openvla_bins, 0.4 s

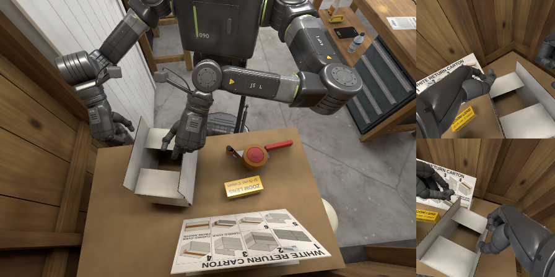R -233 1 593, 38 40 83, -6 91 -41, 7, tips 8 13 122, 19 35 72, 5 36 72, -10 33 67, -20 34 62. L -87 21 576, -32 40 86, 8 -89 44, 0, tips 55 -74 94, 21 -78 125, 6 -35 72, -9 -33 67, -20 -34 62. Base. Camera 874, -4 -45 -89

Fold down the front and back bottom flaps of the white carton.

102 160 138 118 150 123 20 128 128 128 128 128 128 128 128 128 128 128 128 128 128 128 159 117 157 127 112 135 1 127 128 129 128 128 128 128 128 128 128 128 128 128 128 128 128 128 128
